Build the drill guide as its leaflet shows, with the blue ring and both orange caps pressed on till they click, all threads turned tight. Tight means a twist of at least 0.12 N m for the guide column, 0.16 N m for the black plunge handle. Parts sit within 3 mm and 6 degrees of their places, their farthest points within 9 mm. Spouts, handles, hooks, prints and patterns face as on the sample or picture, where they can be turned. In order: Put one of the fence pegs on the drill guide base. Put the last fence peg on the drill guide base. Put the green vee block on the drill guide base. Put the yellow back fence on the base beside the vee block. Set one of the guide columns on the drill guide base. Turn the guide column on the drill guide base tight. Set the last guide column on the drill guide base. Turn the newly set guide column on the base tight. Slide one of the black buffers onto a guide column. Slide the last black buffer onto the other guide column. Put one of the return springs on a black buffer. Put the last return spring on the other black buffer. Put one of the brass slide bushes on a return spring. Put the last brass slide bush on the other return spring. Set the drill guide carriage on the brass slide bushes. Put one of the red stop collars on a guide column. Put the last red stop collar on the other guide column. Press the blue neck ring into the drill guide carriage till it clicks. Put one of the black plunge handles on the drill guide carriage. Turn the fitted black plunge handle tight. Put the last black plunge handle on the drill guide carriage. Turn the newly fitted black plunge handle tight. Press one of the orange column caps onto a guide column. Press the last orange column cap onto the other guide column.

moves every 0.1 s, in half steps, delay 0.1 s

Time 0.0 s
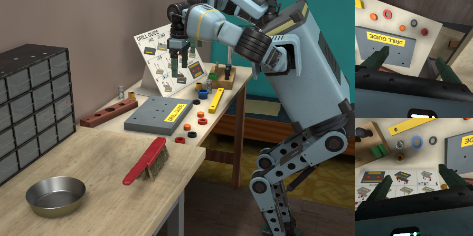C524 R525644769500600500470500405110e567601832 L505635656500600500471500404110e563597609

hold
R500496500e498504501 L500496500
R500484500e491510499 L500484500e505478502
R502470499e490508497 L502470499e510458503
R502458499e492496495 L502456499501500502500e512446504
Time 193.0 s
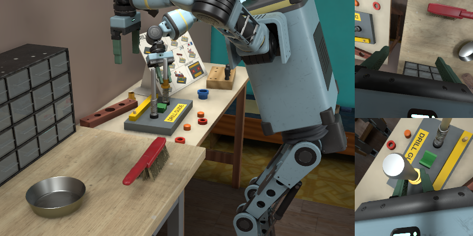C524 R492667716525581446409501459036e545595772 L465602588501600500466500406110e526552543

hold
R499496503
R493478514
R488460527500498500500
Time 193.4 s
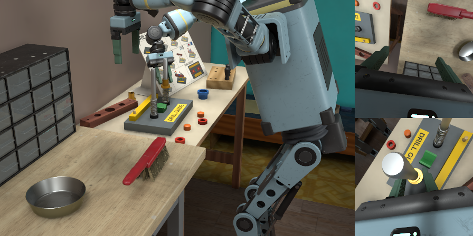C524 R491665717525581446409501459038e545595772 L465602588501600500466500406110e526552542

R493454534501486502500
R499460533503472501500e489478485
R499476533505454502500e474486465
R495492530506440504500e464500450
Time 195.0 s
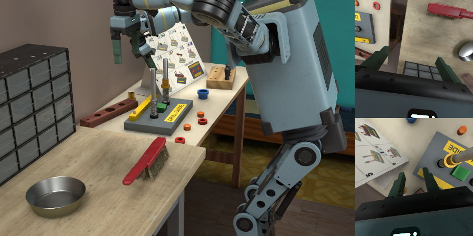C524 R476659740540589522548500412041e529594740 L465602588501600500466500406110e526552543

R467502519498434505500
R466504517495432504500
R466504517495432504500
R466504517495434504503e508480525
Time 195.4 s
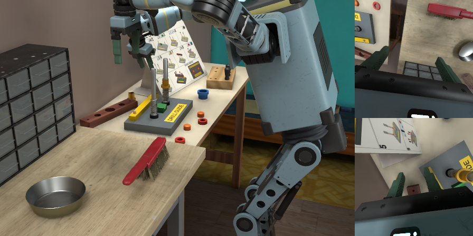C524 R469659744523591535584500446045e530591742 L465602588501600500466500406110e526552542

R468506516494434502500e508482525
R470508515494432501500e510488528
R469510513494432501500
R470514511494434501500
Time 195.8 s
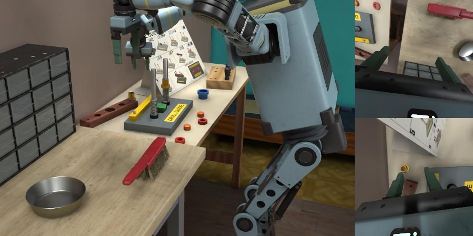C524 R463661748503593537600500493048e532588747 L465601588500600500466500406110e526552542

R472518510496434500500
R473520509495434498500
R475526508495434498500e511512526
R473534509495438498500e507520517
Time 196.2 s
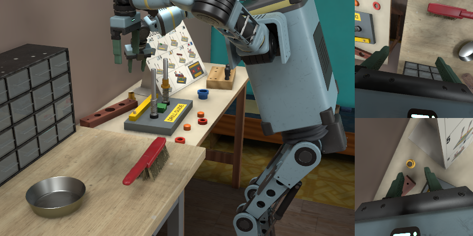C524 R457665750487594530591500541048e534589754 L465602588501600500466500406110e526552542

R472558510497458499500e496544495
R473584514499482498500e488566472
R482586508
R491568504
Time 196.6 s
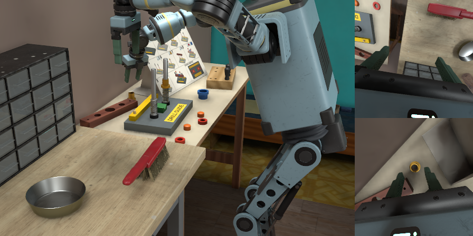C524 R451679752481595524578499563048e533598753 L465602588501600500466500406110e526552542

R498536501501500502500
R500514500
hold
hold
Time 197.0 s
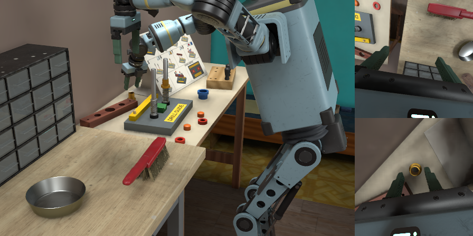C524 R450686752481595524577500563048e532606749 L465601588500600500466500406110e526552542

R501514502
R501528506
R499540507
R494540507
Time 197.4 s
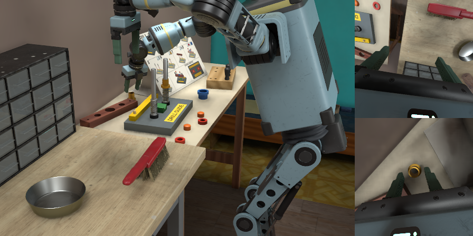C524 R450691753481595524578500563048e532610747 L465602588501600500466500406110e526552543

R495536504
R496528502
R497514503
hold
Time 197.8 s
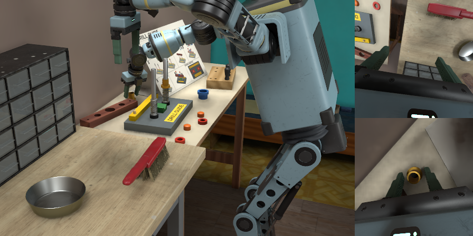C524 R450697754481595524578500563048e532615743 L465602588500600500466500406110e526552542

R500500500
R502502499498500501497
hold
R498500501500500500497
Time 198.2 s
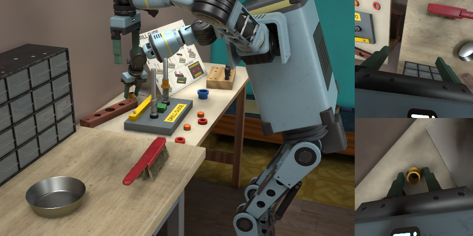C524 R450697754480595524578500563045e532616743 L465602588500600500466500406110e526552543

hold
R500500500500500500497
hold
R500500500500500500497
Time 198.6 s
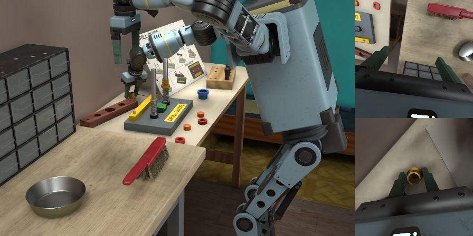C524 R449697754480595524578500563040e532616742 L465602588501600500466500406110e526552542

hold
R502500499500500500497
hold
R500500500500500500497
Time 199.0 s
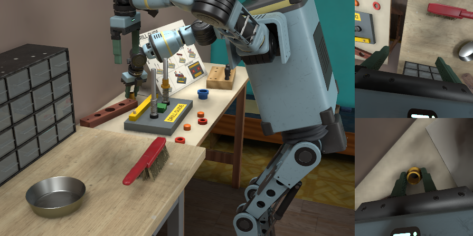C524 R450697754480595524578500563034e532616743 L465602588501600500466500406110e526552542

R498500501
R500500500500500500497
hold
R500500500500500500497
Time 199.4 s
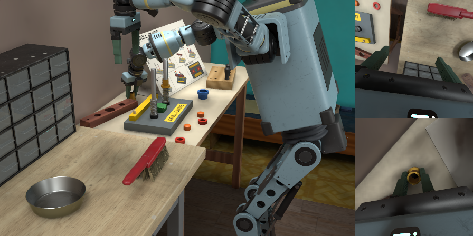C524 R450697754480595524577500563028e532616742 L465602588501600500466500406110e526552542

hold
hold
hold
R499474494500498500500
R497446484500494500500
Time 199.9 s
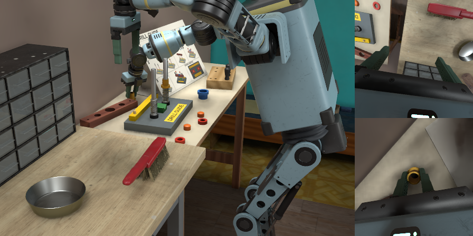C524 R450697754481595524577500563027e532615744 L465602588501600500466500406110e526552543

R492422466500484500500e498432527
R492416445500474500500
R490412430500470500500
R490418426500468500500
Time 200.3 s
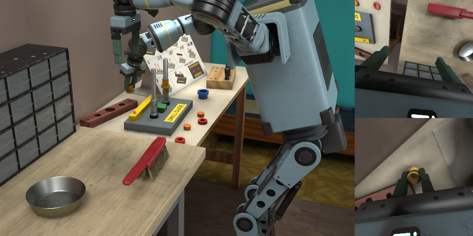C524 R448683747478595522570500572027e532604748 L465601588500600500466500406110e526552543

R491420423500468500500
R494420424500468500500
R506422421500466500500e502444495
R523428421500466500500
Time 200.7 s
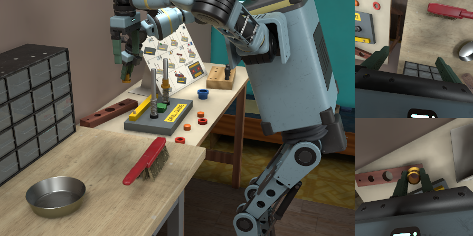C524 R446663729472595515548500588027e531590747 L465602588501600500466500406110e526552543

R539436423500468500500
R550442424499468498500
R557444424499468498500
R558446423500468500500e514452507
